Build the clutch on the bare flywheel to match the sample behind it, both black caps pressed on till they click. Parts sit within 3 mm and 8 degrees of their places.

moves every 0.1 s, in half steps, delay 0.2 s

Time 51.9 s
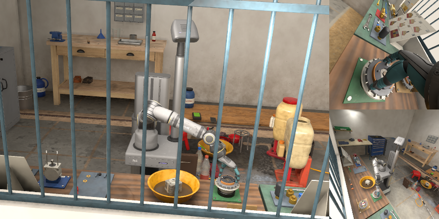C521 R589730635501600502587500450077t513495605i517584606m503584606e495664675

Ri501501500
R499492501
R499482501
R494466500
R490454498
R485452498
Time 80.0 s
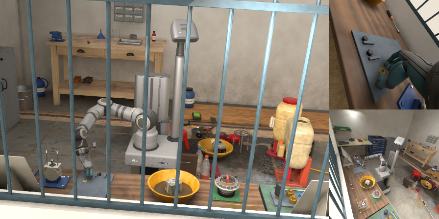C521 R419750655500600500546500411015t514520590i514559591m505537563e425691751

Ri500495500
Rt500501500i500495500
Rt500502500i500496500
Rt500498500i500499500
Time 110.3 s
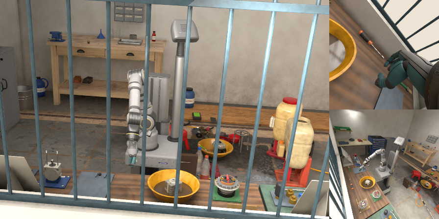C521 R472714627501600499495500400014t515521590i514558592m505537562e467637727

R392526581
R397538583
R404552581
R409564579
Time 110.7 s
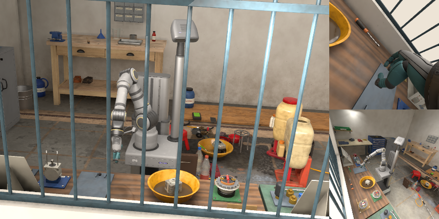C521 R452717640500600499495499400014t515521590i514558592m505537562e457643741

R420580572
R431590561
R453592544
R472582526
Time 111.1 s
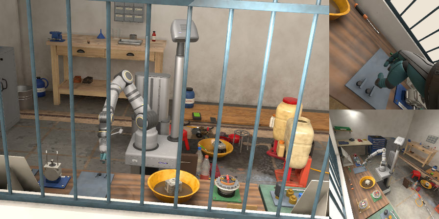C521 R436729654500600499495499400014t515521590i514558592m505537562e449650750

R488560511
R497538503
hold
R500506500
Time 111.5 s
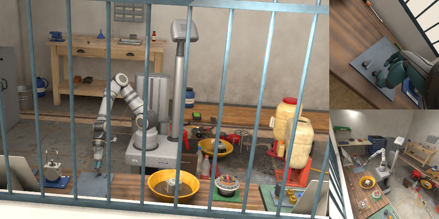C521 R432742659500600500495500400014t515521590i514558592m505537562e446652749

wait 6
R500500497
hold
hold
R501500499
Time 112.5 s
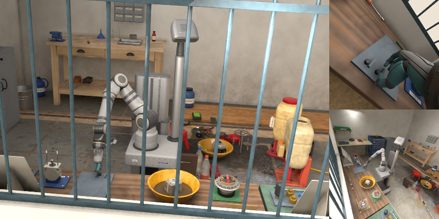C521 R432744659500600500495500400014t515521590i514558592m505537562e445652747

hold
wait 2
R501512499
R501522499
R501528499
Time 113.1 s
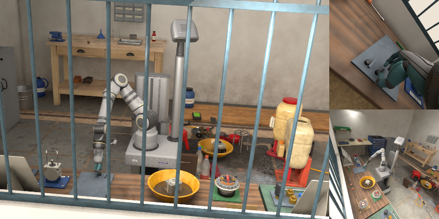C521 R432744659500600500495500400014t515521590i514558592m505537562e445652747

R499526499
R499518499
hold
hold
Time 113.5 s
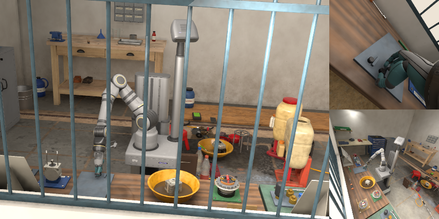C521 R432749659500600500495500400014t515521590i514558592m505537562e444652744

hold
Rt500503500i500497500
Rt500505500i501495500
Ri501495500
Ri501495500
Rt500502500i500495500
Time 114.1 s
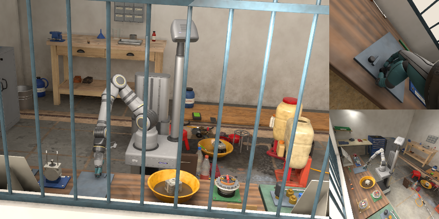C521 R432749659500600500495500400009t515524590i515554592m505537562e444652744

Ri500496500
Rt500499499i500499499
Rt500501498i501497498m500500498
Rt500504498i501495497m500500497
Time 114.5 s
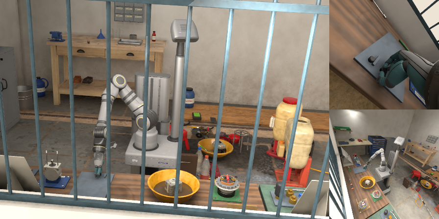C521 R432749659500600500495500400006t515526591i515550592m506537562e444652744

hold
Rt501506498i501495498m500500497
hold
Rt501506498i501494498m500500497
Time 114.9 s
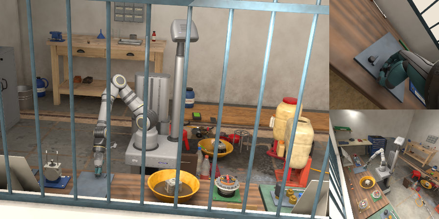C521 R432749659500600500495500400005t514526590i515549591m506537560e444652744

hold
Rm500500497
hold
hold
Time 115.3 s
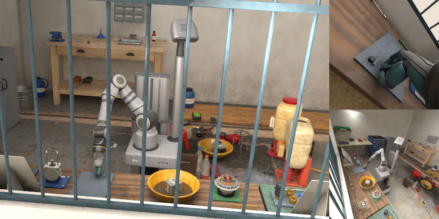C521 R432749659500600500495500400004t515526590i516549592m506537556e444652744

R500494500t501506498m500500498
R500488500
R501474499
R502460496
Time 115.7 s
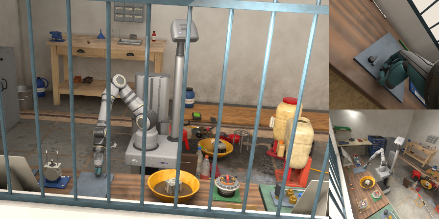C521 R432748659500600500495500400004t515526590i516549592m506537554e444652744

R509442489
R516430482
R532420470
R545416458
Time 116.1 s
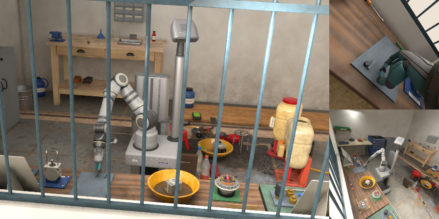C521 R433739657500600500495500400004t515526590i516549592m506537553e447650748

R560420444
R569428436
R576438432
R580446431
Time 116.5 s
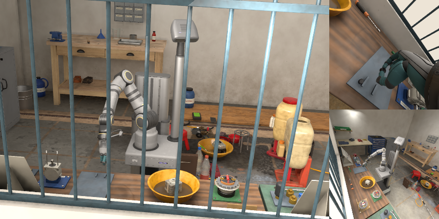C521 R443725649500600500495500400004t515526590i515549592m506537553e454645745

R586456428
R589464428
R589472431
R584478438
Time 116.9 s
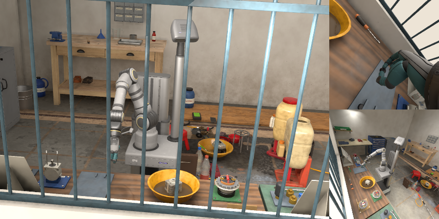C521 R455717638500600500495500400004t515526590i515549592m506537553e459640738

R574488448
R564494454
R554496464
R545496469
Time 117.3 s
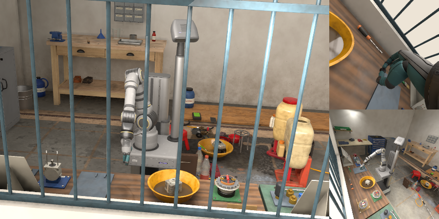C521 R471714627500600501495501400004t515526590i515549592m506537553e470636725

R541498473
R538500476
R538502476
R536500477
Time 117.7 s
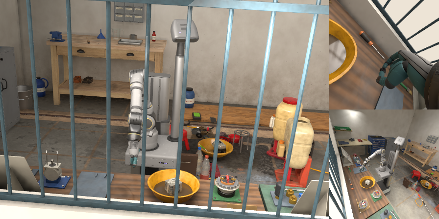C521 R479714622500600500495500400004t515526590i515549592m506537553e474636720

R541500476
R542500477499502499500
R548500475
R552500474
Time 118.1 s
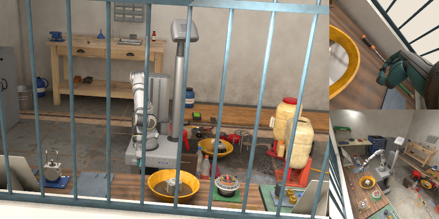C521 R487714618500600500495500400004t515526590i515549592m506537553e475637716

R559498472
R565500473
R573500473
R580500472e503518453
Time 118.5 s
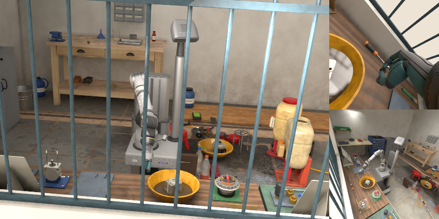C521 R497714614500600500494500400004t515526590i515549592m506537553e476638710

R587498473
R594498475
R604498480
R611500484
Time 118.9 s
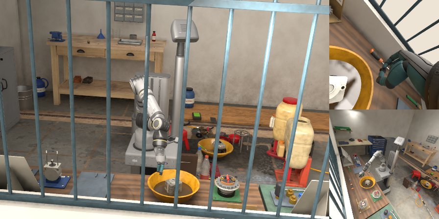C521 R510714609500600500494500400004t515526590i515549592m506537553e476640704

R615500491500502500500
R617500500
R617498509
R615498518e548524466
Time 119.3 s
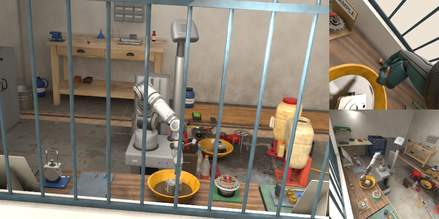C521 R532714607500600500493500400004t515526590i515549592m506537553e484646693

R614498528
R612500538
R609500546
R604500553
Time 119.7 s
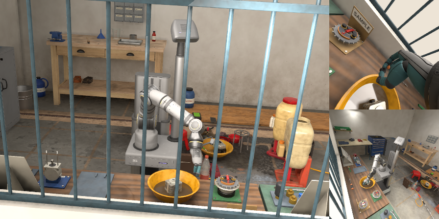C521 R550714611500600500493500400004t515526590i515549592m506537553e491649689

R598506562
R594514566
R583530565
R569544559
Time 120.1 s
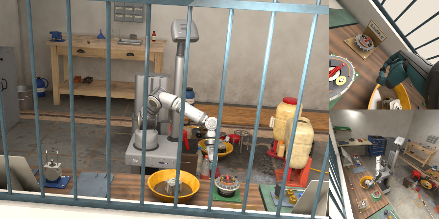C521 R569715621500600500493500400004t515526590i515549592m506537553e501652688

R545552543500502500500e533522491
R526552528
R511540512
R501526504
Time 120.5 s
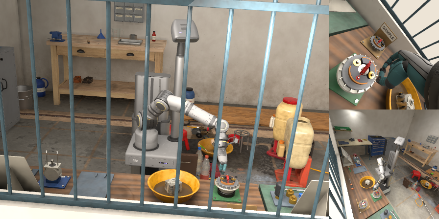C521 R580722630500600500492500400004t515526590i515549592m506537553e509655688

R499512501
hold
hold
hold
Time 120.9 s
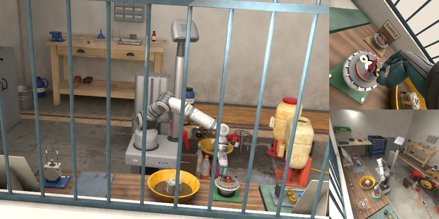C521 R581727631500600500492500400004t515526590i515549592m506537553e511657686

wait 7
R497498500
hold
hold
R497500500
R497504500
R497506500
R497508500
R497508500
